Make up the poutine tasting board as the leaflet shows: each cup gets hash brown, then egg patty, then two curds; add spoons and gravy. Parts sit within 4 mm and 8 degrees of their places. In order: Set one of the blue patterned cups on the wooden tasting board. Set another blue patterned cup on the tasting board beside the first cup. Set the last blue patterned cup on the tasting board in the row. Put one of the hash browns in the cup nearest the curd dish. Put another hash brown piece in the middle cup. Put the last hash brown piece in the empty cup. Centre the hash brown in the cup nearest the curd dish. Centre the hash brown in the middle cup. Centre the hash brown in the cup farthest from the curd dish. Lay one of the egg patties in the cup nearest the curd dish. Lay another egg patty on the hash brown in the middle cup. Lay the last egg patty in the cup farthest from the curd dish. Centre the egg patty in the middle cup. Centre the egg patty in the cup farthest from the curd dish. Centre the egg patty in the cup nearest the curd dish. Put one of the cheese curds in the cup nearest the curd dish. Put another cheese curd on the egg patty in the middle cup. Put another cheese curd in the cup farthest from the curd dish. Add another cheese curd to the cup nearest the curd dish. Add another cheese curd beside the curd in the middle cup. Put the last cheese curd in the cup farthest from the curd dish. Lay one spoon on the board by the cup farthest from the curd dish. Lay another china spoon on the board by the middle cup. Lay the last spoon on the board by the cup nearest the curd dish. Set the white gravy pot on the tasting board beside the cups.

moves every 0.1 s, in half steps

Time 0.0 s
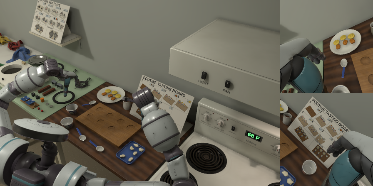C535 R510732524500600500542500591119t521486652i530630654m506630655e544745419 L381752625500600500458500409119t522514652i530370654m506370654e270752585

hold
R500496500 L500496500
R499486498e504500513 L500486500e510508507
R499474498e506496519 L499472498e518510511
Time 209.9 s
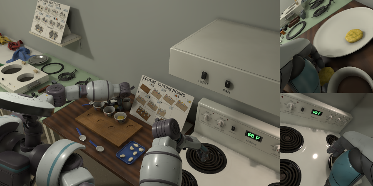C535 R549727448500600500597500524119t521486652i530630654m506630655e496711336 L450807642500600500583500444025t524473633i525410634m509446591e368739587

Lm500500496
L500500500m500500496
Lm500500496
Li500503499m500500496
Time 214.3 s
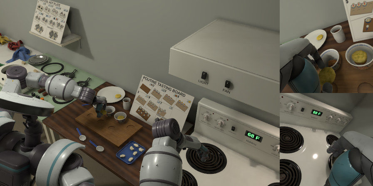C535 R549726448500600500597500524119t521486652i530630654m506630655e496710336 L435781594506600499473500404024t525473633i525411635m509445582e313710593

L544506437490534480500
L552502443489532478500e494526502
L558502448489530476500e502526501
L562506447487526477500e503536503
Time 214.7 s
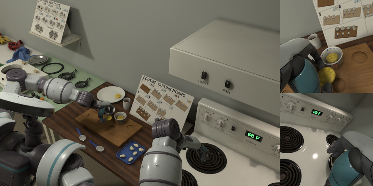C535 R549727448500600500597500524119t521486652i530630654m506630655e496711337 L444782582516598491453500412024t525473633i525411635m509445582e312715594

L563508451483522476500e507542502
L562516455482518474500e509548502
L557520460483512476500
L552520464483508478500
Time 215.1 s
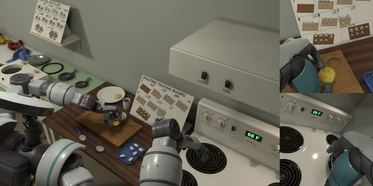C535 R549727448500600500597500524119t521486652i530630654m506630655e496710336 L459784570531592476439500421024t525473633i525411635m509445582e315724594

L551522467483506478500
L549524469483504478500e516560497
L549526469481502478500e518560497
L549526469481500478500
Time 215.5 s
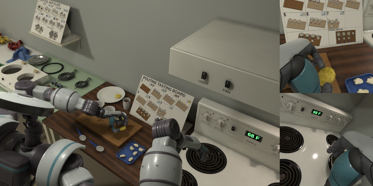C535 R549727448500600500597500524119t521486652i530630654m506630655e496711336 L470788562543583464436499423024t525473633i525411635m509445582e319736594

L548526471483500478500
L544526473484498480500
L537522477485498484500
L528518483490498486500e511546488
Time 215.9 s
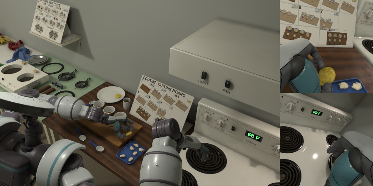C535 R549726448500600500597500524119t521486652i530630654m506630655e496711336 L479793556553572455436499423024t525473633i525411635m509445582e323751592

L518510491493500492500e506528492
L507504496e501516496
Le499508498
L501500502499498498500
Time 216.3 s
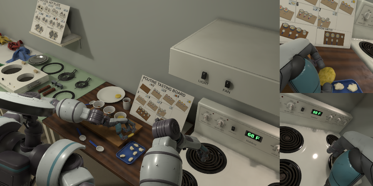C535 R549727448500600500597500524119t521486652i530630654m506630655e496711336 L482794554555568452435499424024t525473633i525411635m509445582e324754591

hold
hold
L500512500499500496500
L501526498496500493500
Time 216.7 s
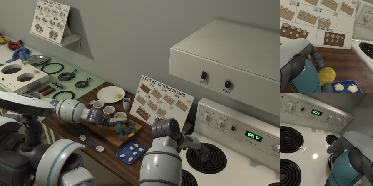C535 R549726448500600500597500524119t521486652i530630654m506630655e496711336 L482795554557567452436500423024t525473633i525411635m509445582e323756590

L501534498494500493500e491534490
L502528499494500493500e493526492
L500518500
hold
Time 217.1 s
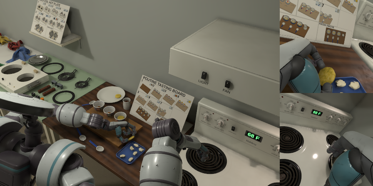C535 R549727448500600500597500524119t521486652i530630654m506630655e496711336 L482800554559563450436500423024t525473633i525411635m509445582e322762588

hold
hold
L498504501
L498506501
